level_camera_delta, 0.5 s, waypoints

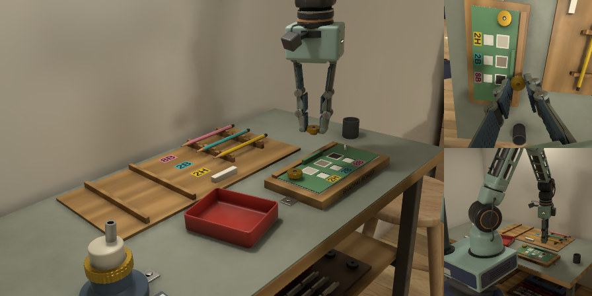R 160 303 830, 0 100 0, -91 1 41, 26. Base. Camera 396, -2 39 92, 100 6 0

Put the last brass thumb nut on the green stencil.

R556507497500415500488 B500500500
